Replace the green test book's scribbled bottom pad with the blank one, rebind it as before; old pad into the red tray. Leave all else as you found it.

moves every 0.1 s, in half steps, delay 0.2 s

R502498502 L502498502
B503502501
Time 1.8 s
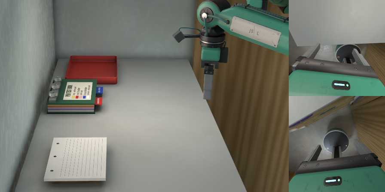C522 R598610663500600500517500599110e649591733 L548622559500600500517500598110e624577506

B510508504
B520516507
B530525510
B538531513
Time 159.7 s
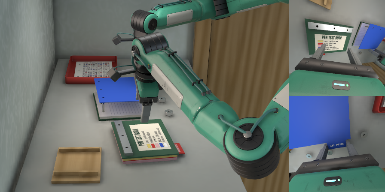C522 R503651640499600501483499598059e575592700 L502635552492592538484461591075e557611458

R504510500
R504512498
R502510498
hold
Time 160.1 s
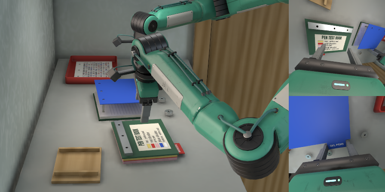C522 R504653640500600501483499598059e576592700 L502635552492592538484461591075e557611458

R502500500
hold
hold
R502510498
R502524498500500498500
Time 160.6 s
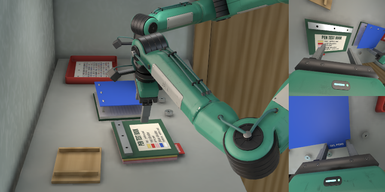C522 R504654640499600501483499598059e576593699 L502635552492592538484461591075e557611458

R502530498
R502528500
R502520498
R502512498
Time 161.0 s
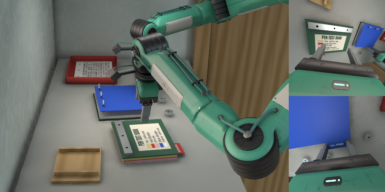C522 R504660640501600501483499598059e576595698 L502635552492592538484461591075e557611458

R502506498
hold
hold
hold
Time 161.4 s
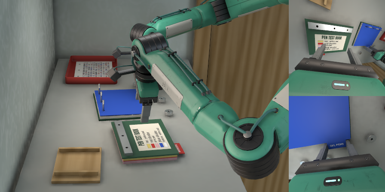C522 R504663640501600501483499598059e576596698 L502635552492592538484461591075e557611458

R502498500502500500513
hold
hold
hold
R502484498 L504500496
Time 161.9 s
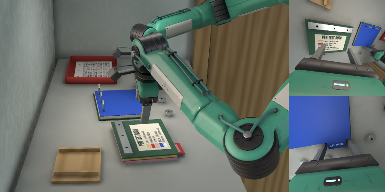C522 R504663640501600502483499598072e576596697 L502635552492592538484461591075e557611458

R502462498 L504504492
R500440498 L504506488
R502426498 L504508484
R501432478494498500503 L505510482
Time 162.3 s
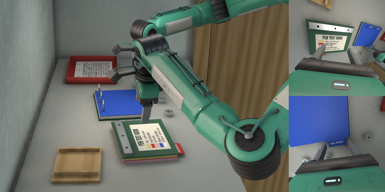C522 R504658640500600502483498598072e575595698 L502636551492592538484461591075e558612458

R498452444488498498500 L507514480
R495472412484500496500e461508465 L507516476
R491488394480500495500e459516455 L507518470
R491496386476500497500e462524449 L507518470
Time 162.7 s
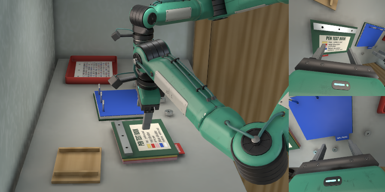C522 R503645632502600496482505598075e573592698 L503639547492592538484461591075e560612455

R493498386476500497500 L507516472
R491498388476500497500 L507514474
R491496388476498497500 L507510476
R491498388478500497500 L507510478
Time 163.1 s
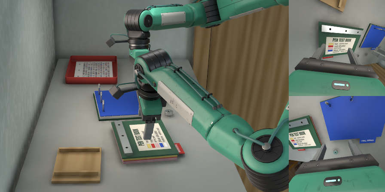C522 R501645611504598481482519597075e565597687 L504642542492592538484461591075e564613450

R493502392480500497500 L507508482
R495508410484500498500 L504506486
R496514434 L504504490
R499512462 L504502494
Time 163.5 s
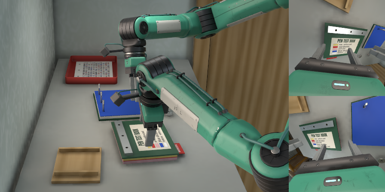C522 R499645584507593464483537591075e558603674 L505645537492592539484461591075e568613446

hold
R502500500
hold
hold
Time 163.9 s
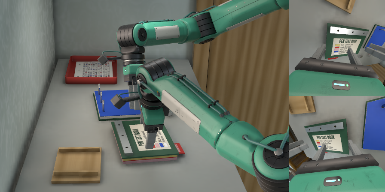C522 R499647576508592462483538591075e556606667 L505646535492592539484461590075e569613445

hold
hold
R502498504
hold
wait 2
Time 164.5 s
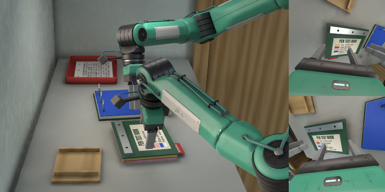C522 R499647577508592462483538591075e556606667 L505646535492592538484461591075e569613445

R502516498 L502518502500498498500
R502536496498498500500 L502536504
R504544496 L504544506
R504540496e504510494 L504542506
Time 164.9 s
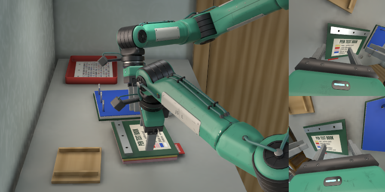C522 R499650577508592462483539591075e556606667 L505649536493592538482461590075e569614445

R504534496500500502500 L504536502
R504526496 L502526502
R504514490 L500514510
R504504484 L497504520
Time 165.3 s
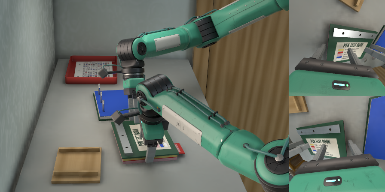C522 R499659576508592462482539590075e558609666 L506657537493592538482461590075e571617447

R507498480 L497498524
R507498480 L499498522
R507498482
L499496518
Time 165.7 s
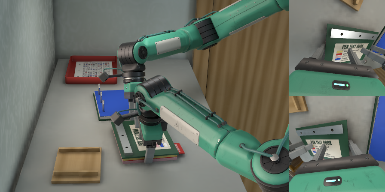C522 R499660573507592463482538591077e558610664 L505659539493593537482462591077e570618449

hold
L499496518508500502500
hold
R507492482 L499492518
R507474482 L499474518
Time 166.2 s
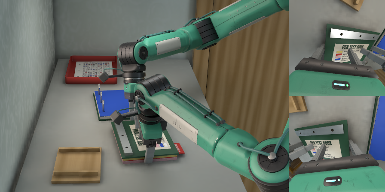C522 R499660573507593464482536591077e557610663 L505659539494593535482464591077e569618450

R506450484 L501450518
R509434482 L502434516
R509430482 L502430516
R509436482 L502434516
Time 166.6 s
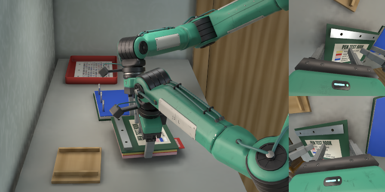C522 R499654573507593465482536592077e556608664 L505653540493593536482464591078e568617450

R507444482 L502444516
R506464484 L502464516e488490504
L502482516
hold
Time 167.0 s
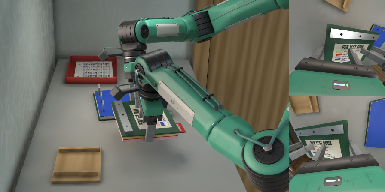C522 R499644573507593465482536592078e554604664 L505643539493593536482464591078e565613449

hold
R500494508 L491492542
R489494534 L482492567
R478494559 L473492593
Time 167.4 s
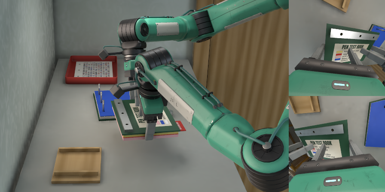C522 R499642573507593465482536592077e554604665 L505642540493593536482464591078e564612449

R474494575e515488538 L467494609
R472494581e515486538 L464492615
R472494581492500500500e515488534 L464490615
R472494579e513490528 L465490613506502502500
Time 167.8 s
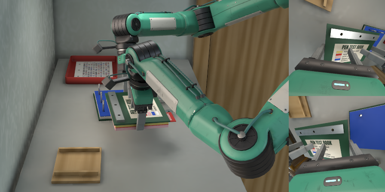C522 R494643588507593465482536592078e556601672 L499642554494593536482464591078e556613462

R472494577e509490522 L467492611
R470496579e507488518 L467492611
R470496579492500500500 L465490613
R470494577 L465490611
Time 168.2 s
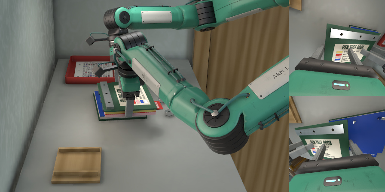C522 R485643611507593464483537592077e560598680 L490642578494594535482465592078e547611482

R472494573 L469490607
R478492555 L475490589
R485492534 L482490569
R494494508 L491488542
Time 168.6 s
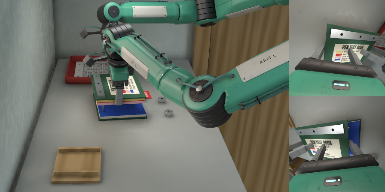C522 R477643632507593463484537591077e561594685 L482642598495594535482465592078e541606504

R500494488 L499488522
hold
hold
hold
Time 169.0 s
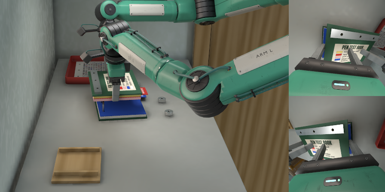C522 R475643637506593463484537591077e561593685 L480642603494593535482465592078e540604512

R515498482 L511494518
R522502485 L521498519
R526502485 L523498519
R525500483492498498500 L521496519
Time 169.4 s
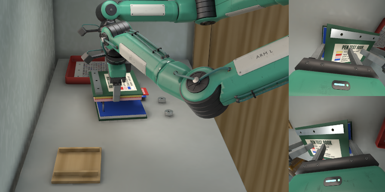C522 R476644638506593464484537592078e562593686 L481643604494593535482465592078e541604512

R517498480 L516496516
hold
hold
hold
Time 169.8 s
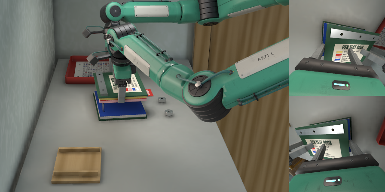C522 R479645638507593463484537591078e564595688 L484644605494594535482465592078e542606511

hold
R505500478 L504494512506500502500
R505506478492496502500 L504498512506498504500
R505508478 L504502512e500500504
R507506480 L504502514508500502500
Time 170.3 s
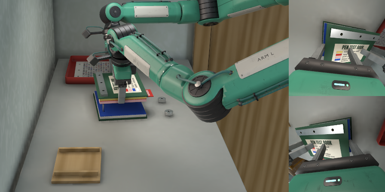C522 R479646638507593463484538591077e564595688 L484645604494594534482465592078e542606511

hold
hold
R505494478
L502490512
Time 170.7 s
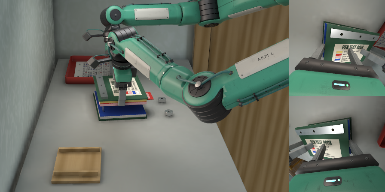C522 R479648638506593463483538591078e565596688 L484647604494594534482465592078e542606510

R505496478 L502492512
R505506480 L502504514
R505520480 L502516514
R505526478 L502522514
R505524478 L502520512
R507516478 L504514512
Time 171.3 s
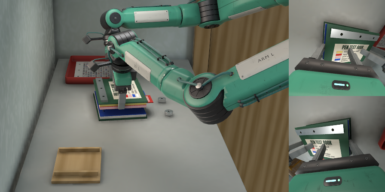C522 R479652638506593463483538591077e565597687 L484651604494594534482465592078e543607511

R507510478 L504506512
R505504480 L504498514
R505498480
hold
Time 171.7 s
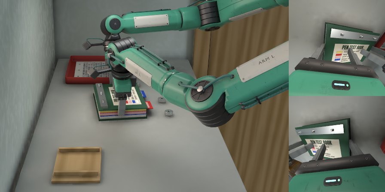C522 R479656638506593463483538591077e565599686 L484655604494594534482465592078e544609511

hold
R502496490 L504490502
R502496500e494496498 L506490492
R500494510494500500500 L507492482
R499490518 L505492476
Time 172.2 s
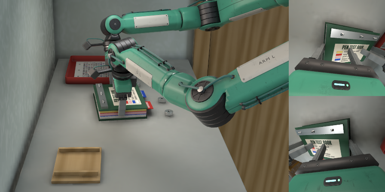C522 R479656638506593463483538591077e565599686 L484655604493594534482465592077e544610510

R500476512 L504478484
R502462504500500500470 L502462492
R502458502504498500500 L502450494
R502462502512498502500 L504450484
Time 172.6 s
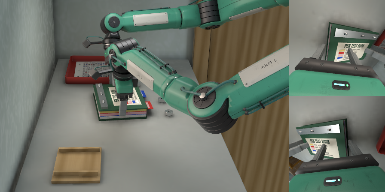C522 R479654641507591460483540590075e565597687 L485653601493593537482462591075e545611506

R502468506534492507500 L513456454e493490456
R506476516554482512500 L522468421
R525484539550464516500 L527474401
R548494561536446513500 L527478395
